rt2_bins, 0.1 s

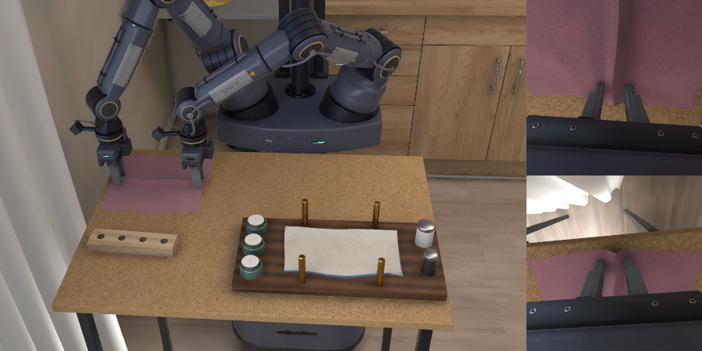R 346 -457 13, 0 0 -100, -100 0 0, 26. L 349 -246 13, 0 0 -100, -100 1 0, 26. Base. Camera 1628 68 1026, -79 -9 -61, -9 100 -3

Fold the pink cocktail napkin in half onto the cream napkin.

0 128 128 128 127 126 128 203 128 128 127 128 128 129 203 128 128 128
